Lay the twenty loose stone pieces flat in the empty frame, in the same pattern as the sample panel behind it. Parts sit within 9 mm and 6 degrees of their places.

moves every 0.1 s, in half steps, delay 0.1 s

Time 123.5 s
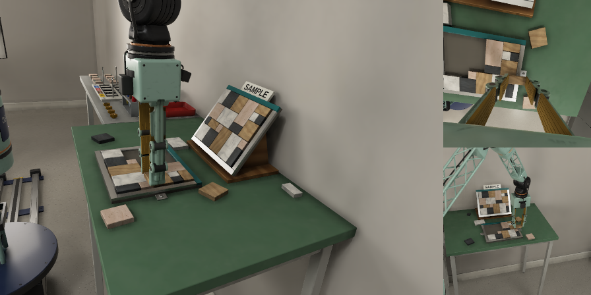C522 R467579410501600498548498413050e397405447

R443500595503502503500
R445502594
R447506593
R449508587
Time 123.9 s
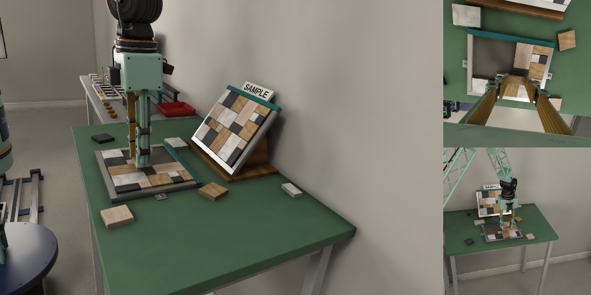C522 R455580429501600498548498412050e394397458

R454508578505502503500
R465506560
R475504544
R485502526
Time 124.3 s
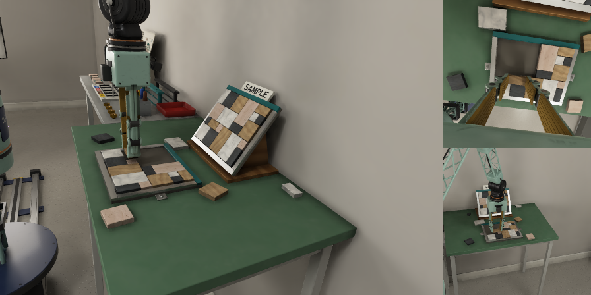C522 R447581443501600499547499412050e392393464

R492502513
hold
hold
hold
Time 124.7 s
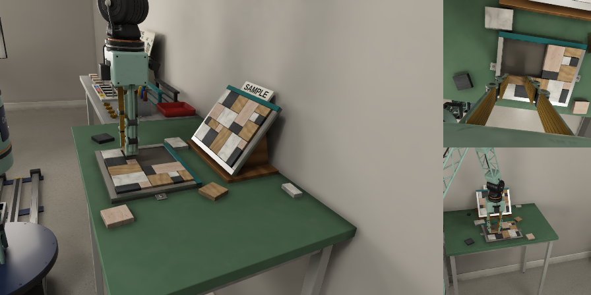C522 R446581444500600500547500412050e392393464

hold
R500508500
R500516500
R499518498
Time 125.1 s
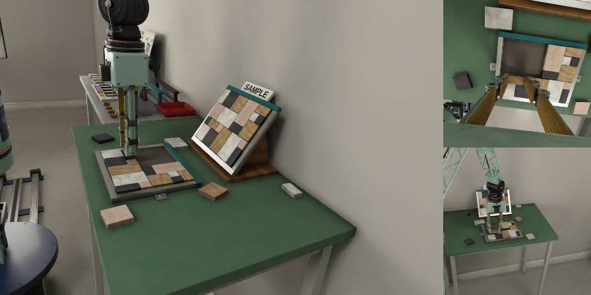C522 R446583444500600500547500412050e393394464

R499514496
hold
R499504498500500500514
R500500500498500501510
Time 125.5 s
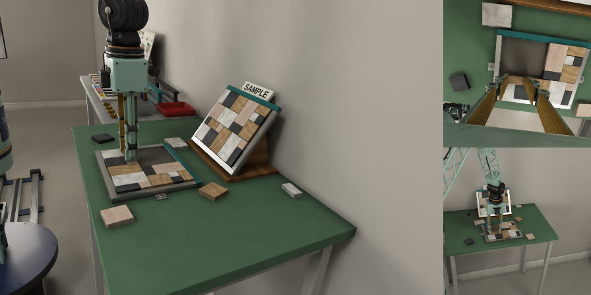C522 R445585444500600501547501412050e394396463

hold
hold
hold
hold
hold
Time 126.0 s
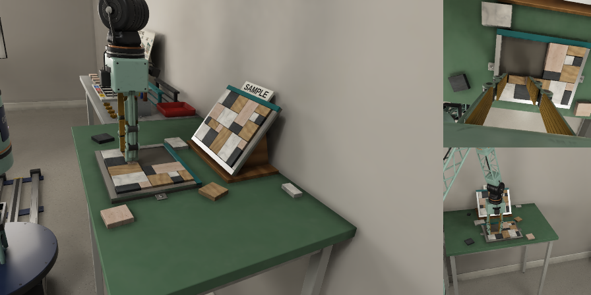C522 R446585444500600500547500412061e395396464

hold
R500490500
R503478501500500500526
R514476518
R529486537
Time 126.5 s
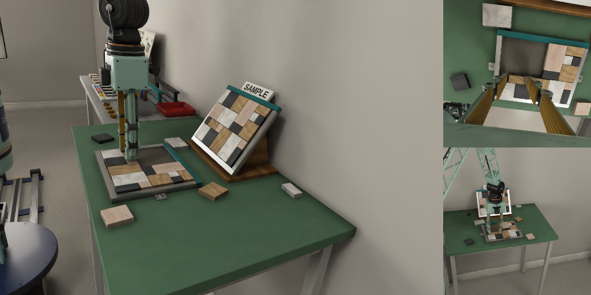C522 R446582444500600500547500412064e393394465

R541496554500498500500
R546498563
R549498566
R551500565502498499500
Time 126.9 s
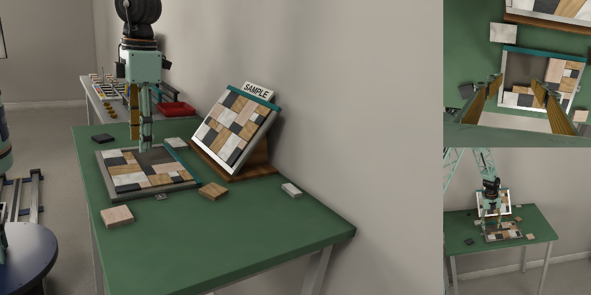C522 R454581456500600499548500412087e397395474

R551504565
R551508565502498499500
R551512565501498497500
R548514562501496497500
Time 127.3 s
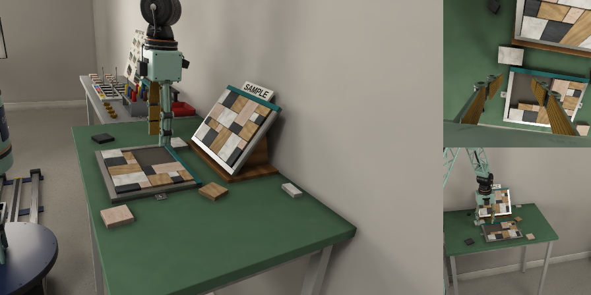C522 R465582469499600499549500413087e403399483

R540510552
R530506539
R518502523
R508500512
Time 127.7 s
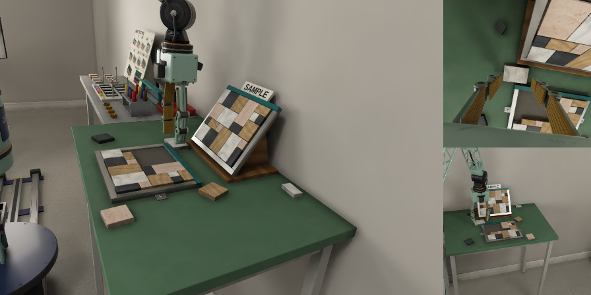C522 R473583479499600499550499413087e407402489

R503500503
R501500502502498499500
R500500500
hold
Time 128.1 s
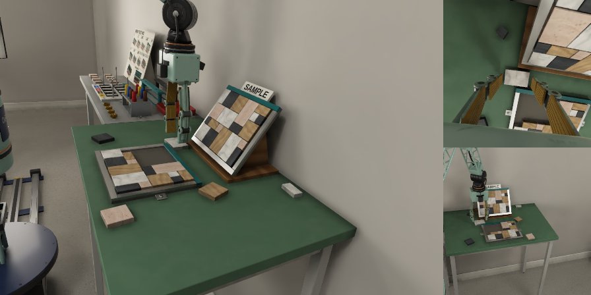C522 R473584480499600500551500414087e407402489

hold
hold
R500512500
R500522500
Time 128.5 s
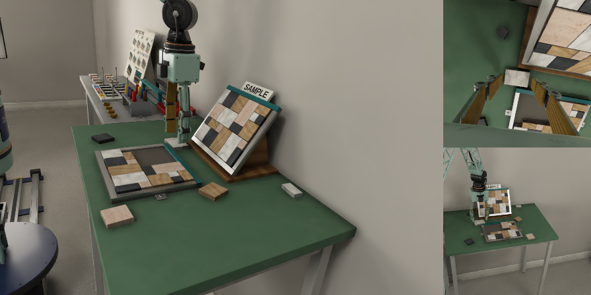C522 R473583480500600500551500414087e407402489

R502526499
R500518500
R500512500
hold
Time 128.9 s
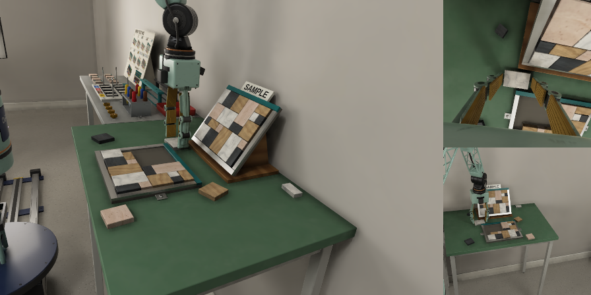C522 R473588480499600500551500414087e410405488

hold
R500500500499500498486
hold
hold
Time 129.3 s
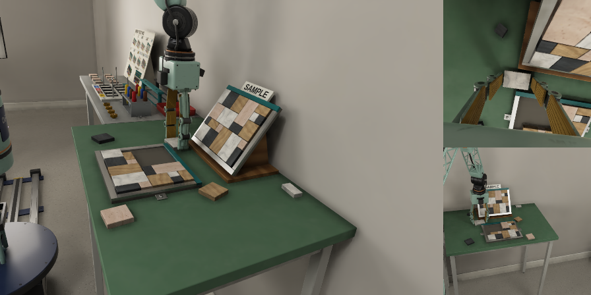C522 R473589480500600500551500414086e410405488

hold
hold
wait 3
R500484500
R499468496
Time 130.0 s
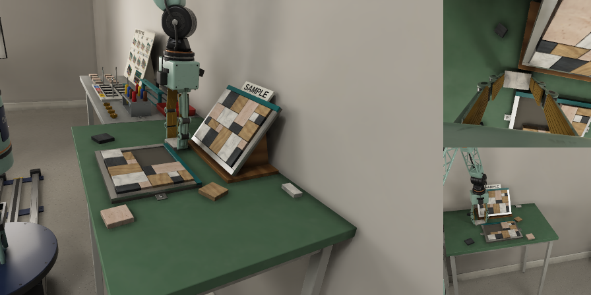C522 R473588480500600500551500414076e409404488

R492460482
R485464461501502502500
R474474433
R467482412503504501500
